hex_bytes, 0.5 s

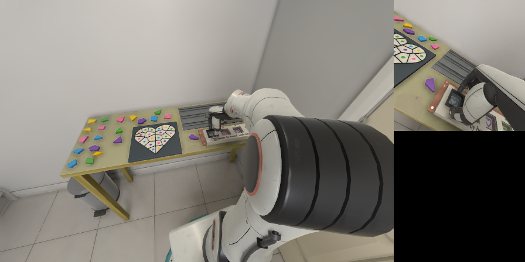R 85 552 573, -9 100 -2, -21 0 98, 31, tips 21 31 177, 21 102 178, 9 63 94, -14 59 84, -31 58 76. Base. Camera 603, 0 69 72, 100 0 0

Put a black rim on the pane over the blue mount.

8007FE7E57FE7D2812C297FA78C80C7F586980D800800800800800800800800800800800800
